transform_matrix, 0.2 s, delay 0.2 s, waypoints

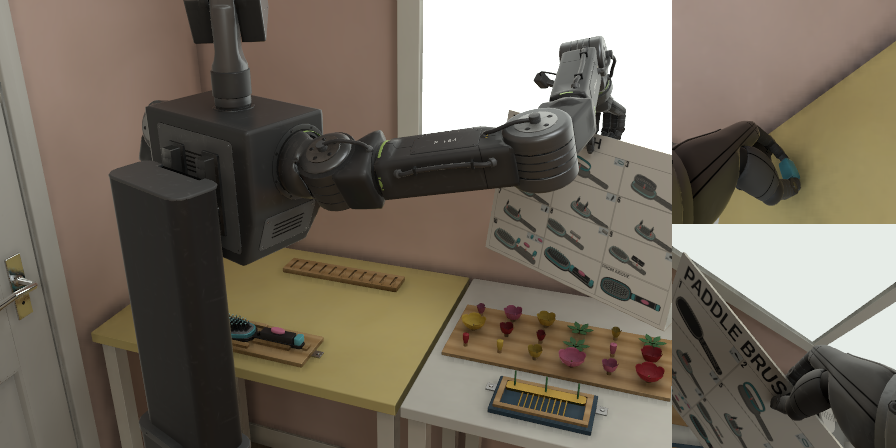R 558 -402 1328, 0 0 -100, 100 0 0, 0, tips 12 30 105, 16 42 105, 4 41 103, -11 38 102, -23 41 92. L 181 547 814, 0 0 -100, 49 -87 0, 11, tips 13 -23 104, 13 -56 105, 5 -37 55, -8 -33 49, -18 -34 45. Base. Camera -708 -958 1758, 66 64 -40, 68 -73 -4
right matrix: 0.000 1.000 0.004 0.558 1.000 0.000 -0.003 -0.402 -0.003 0.004 -1.000 1.328; gripper: 0.000; thumb: 0.012 0.030 0.105; index: 0.016 0.042 0.105; middle: 0.004 0.041 0.103; ring: -0.011 0.038 0.102; little: -0.023 0.041 0.092
left matrix: 0.871 0.491 -0.004 0.181 0.491 -0.871 0.001 0.547 -0.003 -0.003 -1.000 0.814; gripper: 0.011; thumb: 0.013 -0.023 0.104; index: 0.013 -0.056 0.105; middle: 0.005 -0.037 0.055; ring: -0.008 -0.033 0.049; little: -0.018 -0.034 0.045
base: 0.000 0.000 0.000

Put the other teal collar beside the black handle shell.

right matrix: 0.000 1.000 -0.002 0.559 1.000 0.000 0.000 -0.402 0.000 -0.002 -1.000 1.328; thumb: 0.012 0.045 0.098; index: 0.016 0.032 0.102; middle: 0.004 0.040 0.102; ring: -0.010 0.035 0.101
left matrix: 0.871 0.491 -0.004 0.182 0.491 -0.871 0.001 0.540 -0.003 -0.003 -1.000 0.862; gripper: 0.000; thumb: 0.014 -0.038 0.099; index: 0.015 -0.040 0.100; middle: 0.005 -0.037 0.054; ring: -0.008 -0.034 0.048; little: -0.018 -0.034 0.044
base: 0.000 0.000 0.001
